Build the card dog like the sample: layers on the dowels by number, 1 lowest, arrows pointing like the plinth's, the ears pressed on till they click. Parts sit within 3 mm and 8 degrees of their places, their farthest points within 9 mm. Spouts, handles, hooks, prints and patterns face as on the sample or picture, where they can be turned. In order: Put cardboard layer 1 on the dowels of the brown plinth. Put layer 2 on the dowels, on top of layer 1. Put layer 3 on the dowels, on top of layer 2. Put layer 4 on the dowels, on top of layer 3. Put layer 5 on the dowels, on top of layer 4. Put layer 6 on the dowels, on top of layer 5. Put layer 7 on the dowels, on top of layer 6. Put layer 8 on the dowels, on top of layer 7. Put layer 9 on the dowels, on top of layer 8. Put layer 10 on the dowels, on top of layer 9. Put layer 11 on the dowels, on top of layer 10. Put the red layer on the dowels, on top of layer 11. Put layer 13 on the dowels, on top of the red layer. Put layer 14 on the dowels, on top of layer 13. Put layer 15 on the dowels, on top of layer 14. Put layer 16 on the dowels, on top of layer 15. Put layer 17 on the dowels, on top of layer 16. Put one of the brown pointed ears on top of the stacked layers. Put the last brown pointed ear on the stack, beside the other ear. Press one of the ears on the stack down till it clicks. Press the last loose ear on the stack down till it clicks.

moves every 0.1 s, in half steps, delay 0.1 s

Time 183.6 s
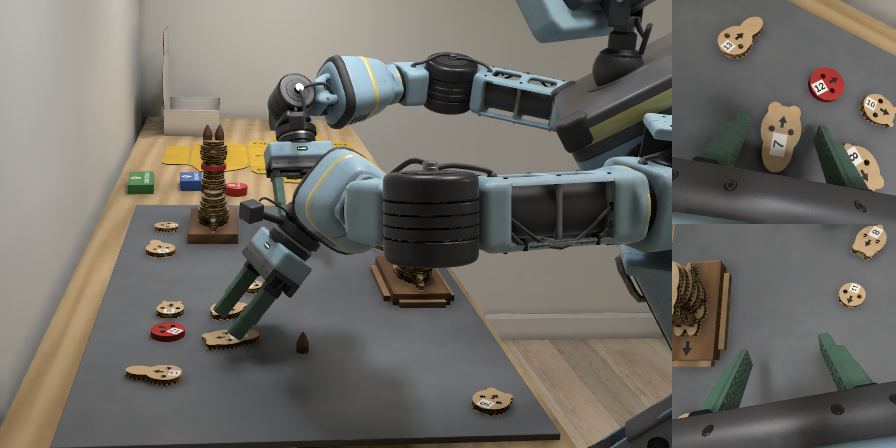C518 R492613594517582445405500470070e554562652 L467629517442578476463501593066e525570460

L492520498
L497512497
hold
L500500500
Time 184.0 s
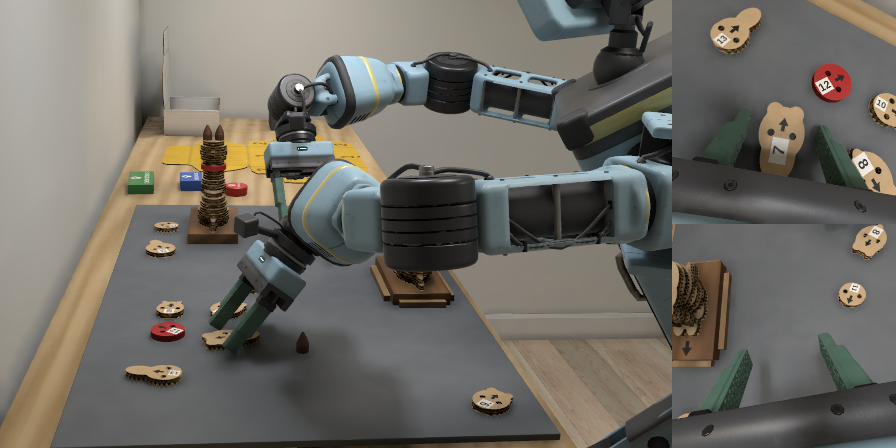C518 R492613594517582445405500470070e554561652 L465632516442578477463501593066e525571460

L502500501500500500469
L500500500
hold
hold
hold
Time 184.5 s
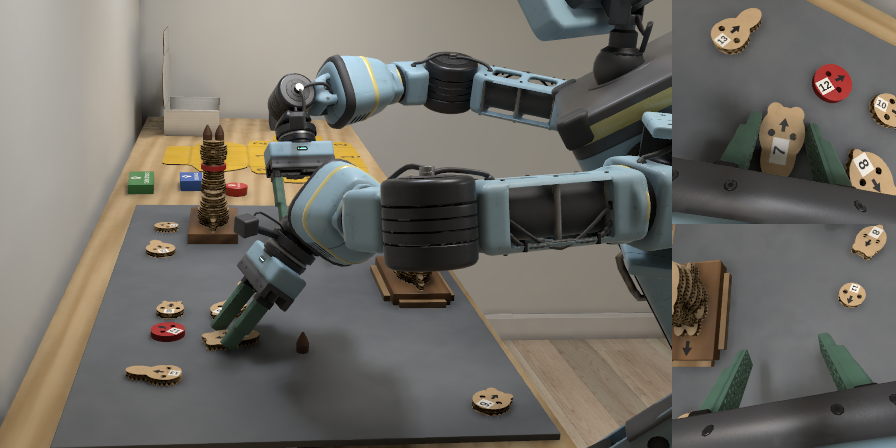C518 R492613594517582445405500470070e554561652 L465632516442578477463500593044e525571460

hold
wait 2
L501486502
L507468506500506500500
L522448523500520500500
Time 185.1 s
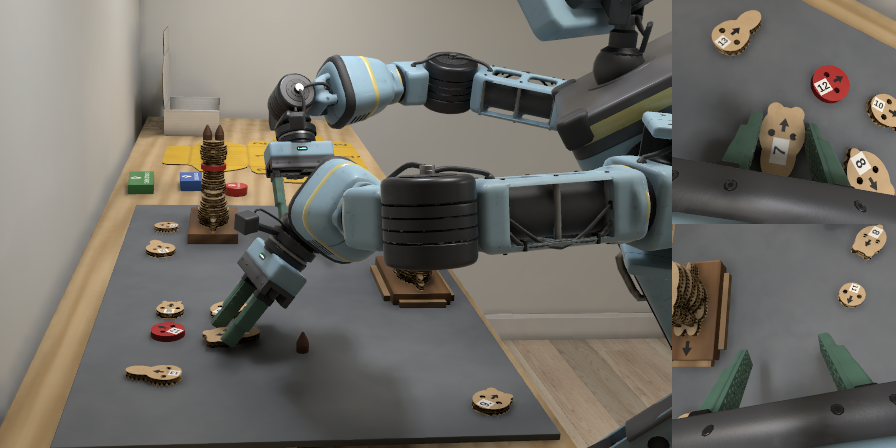C518 R492613594517582445405500470070e554561652 L466630517442578477464501593044e525571460

L539438543500534500500
L554430562500548500500
L564428571500560500500e512458483
L571426578501564498500
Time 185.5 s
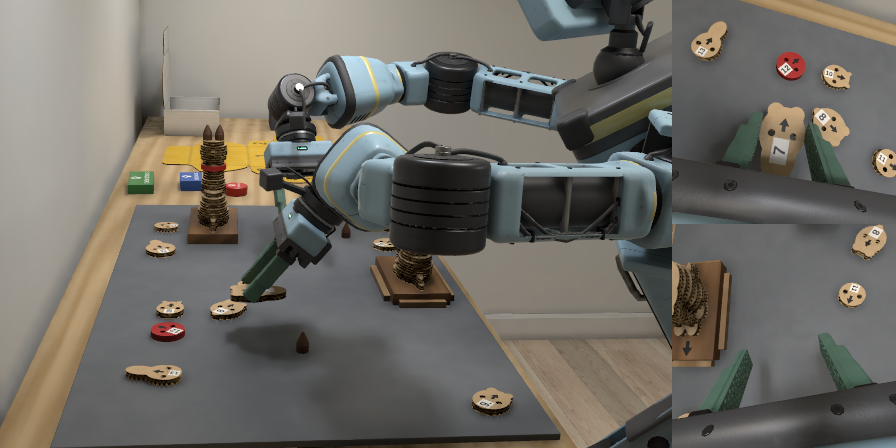C518 R492613594517582445405500470070e554561652 L475616527437578495492500600044e527565457

L574430579501564498500
L578432580500564500500
L580436581500566500500e506466500
L582440581501566498500
